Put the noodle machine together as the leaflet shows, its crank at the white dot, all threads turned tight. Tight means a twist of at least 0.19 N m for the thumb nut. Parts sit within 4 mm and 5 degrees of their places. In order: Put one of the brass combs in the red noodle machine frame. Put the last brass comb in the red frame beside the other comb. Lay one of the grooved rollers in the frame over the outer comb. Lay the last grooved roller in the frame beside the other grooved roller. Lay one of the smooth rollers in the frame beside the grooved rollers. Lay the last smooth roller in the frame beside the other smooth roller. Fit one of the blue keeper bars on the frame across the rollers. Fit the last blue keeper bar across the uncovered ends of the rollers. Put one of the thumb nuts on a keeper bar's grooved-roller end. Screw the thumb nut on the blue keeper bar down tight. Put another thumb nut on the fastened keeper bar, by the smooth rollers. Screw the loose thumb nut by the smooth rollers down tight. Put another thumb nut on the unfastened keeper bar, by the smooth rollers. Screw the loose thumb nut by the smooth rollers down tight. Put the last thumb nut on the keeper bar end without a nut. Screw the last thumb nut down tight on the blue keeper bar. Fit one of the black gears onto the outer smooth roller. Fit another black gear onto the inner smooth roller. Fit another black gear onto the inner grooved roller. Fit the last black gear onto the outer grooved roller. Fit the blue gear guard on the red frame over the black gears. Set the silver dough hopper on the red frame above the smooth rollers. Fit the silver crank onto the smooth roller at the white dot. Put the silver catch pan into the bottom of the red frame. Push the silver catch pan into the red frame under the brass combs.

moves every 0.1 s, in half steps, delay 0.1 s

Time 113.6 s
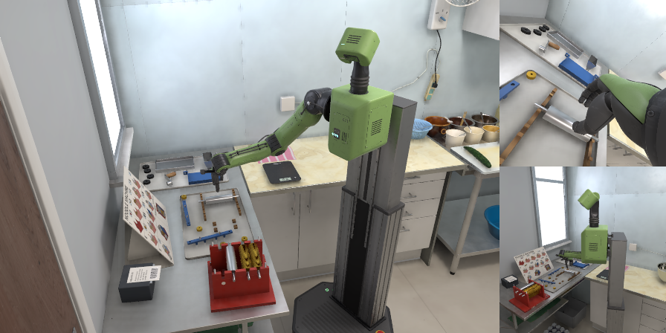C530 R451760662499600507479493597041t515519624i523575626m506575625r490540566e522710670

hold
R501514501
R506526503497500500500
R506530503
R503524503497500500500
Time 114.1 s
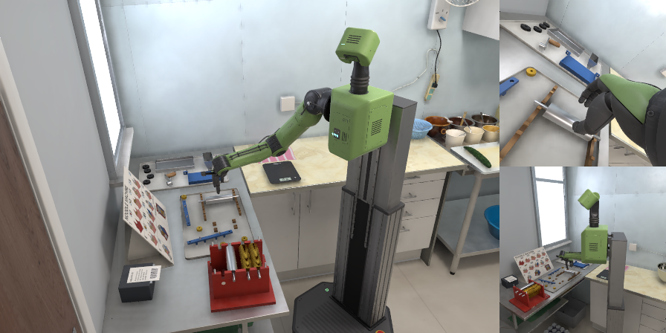C530 R452765662499600505479494598041t515519624i523575626m506575625r490540566e524711669

R500514500
hold
hold
hold
R501518499497500500500
R501536499496500498500
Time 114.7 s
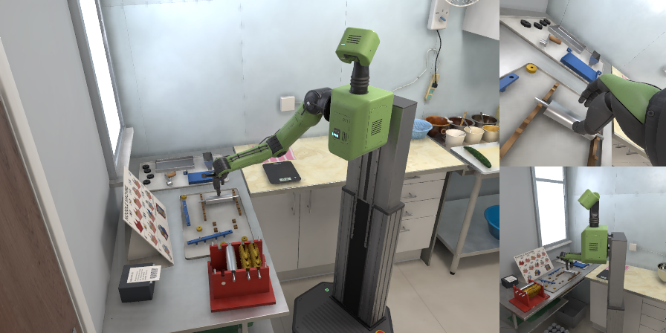C530 R452767662499600505479495598041t515519624i523575626m506575625r490540566e524712669

R501542499496500498500
R500538500496500498500
R501534501496500498500
R500530500497500500500
R500518500
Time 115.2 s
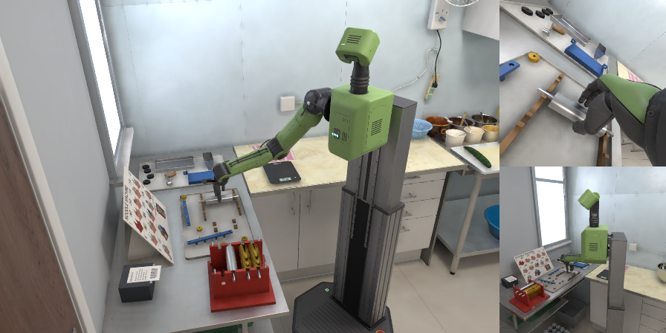C530 R452777662501600500479500598041t515519624i523575626m506575625r490540566e525714665

R500506500499500501500
hold
Rt500504500i500496500m500495500
Rt500505500i500495500
Ri500495500m500495500
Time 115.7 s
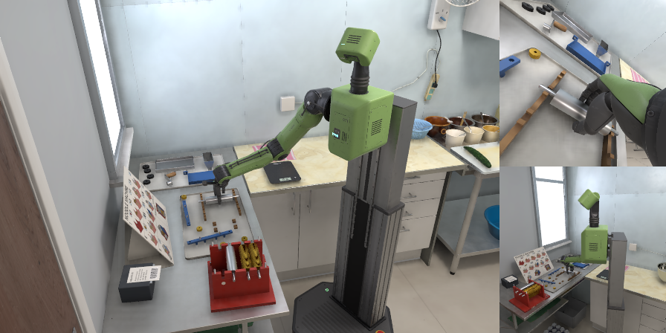C530 R452779662500600499479501598038t515520624i523573626m506572626r490540566e525714665

Rt500504500i500495500m500495500
Rt500499500i500494500m500499500
Rt500505499i500497499m500497499
Rt501517496i499493498m500492497r500500498
Rt502527492i499489496m500487495r500500497
Rt503528491i499487496m499487495
Rt503528491i499486496m499486495r500500497
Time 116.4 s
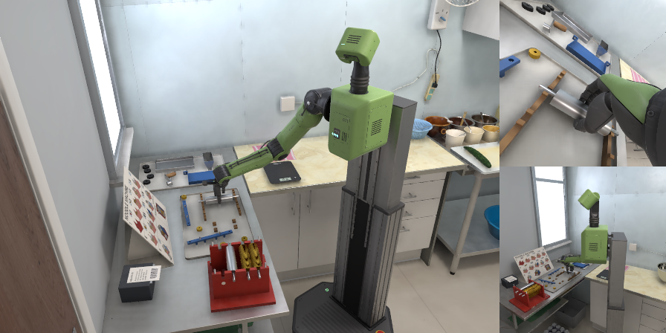C530 R452779662500600499479501598029t515524624i524569625m507569625r490540564e525714665

Rr500500497
hold
Rr500500497
hold
hold
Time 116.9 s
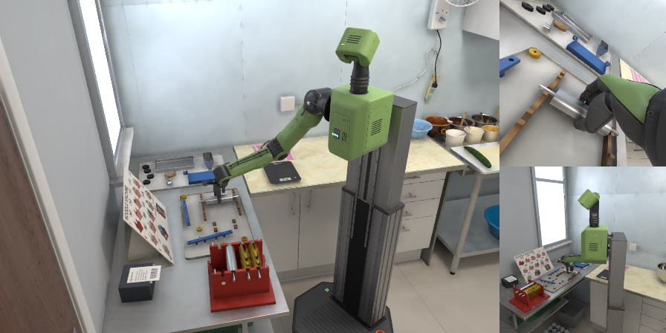C530 R452779662500600499479501598029t515524624i524568625m506568625r490540559e525714665

Ri498486496r500501498
R500496500
hold
Rr500501499
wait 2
R500480497503500500500r500501499
R500462497504500502500
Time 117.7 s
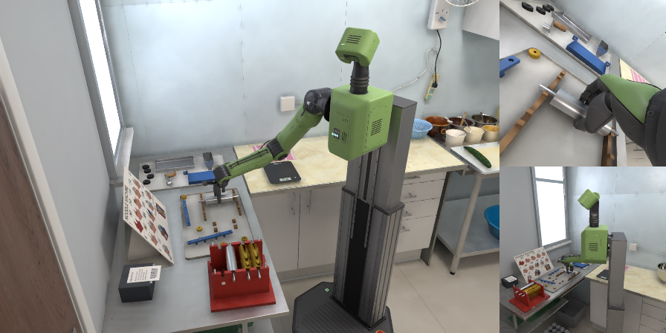C530 R452779662500600500479500598029t515524624i524568625m506568625r490542556e525714666

R500450497506500500500
R502444493506500500500
R498436472503494497500
R496434446497490491500
R493442416491484487500
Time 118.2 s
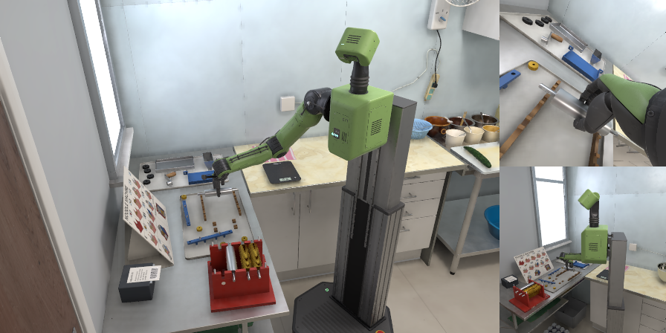C530 R451765659501600503476497597029t515524624i524568625m506568625r490543556e522712666

R492452395485478484500
R491460385482472484500
R491462382481470485500
R491462382479468487500
R493464384481468488500
